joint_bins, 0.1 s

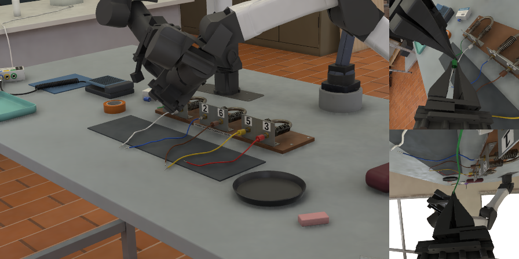R joints -3 0 118 47 33 -79, 375 -196 931, 18 83 -53, -98 15 -11, 0. L joints 38 52 55 41 37 74, 387 -165 947, -25 -82 -51, -45 56 -69, 11. Camera 1302 758 1293, -68 -65 -33, -68 73 -4

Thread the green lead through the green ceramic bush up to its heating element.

128 128 128 128 128 128 0 128 128 128 128 128 129 28
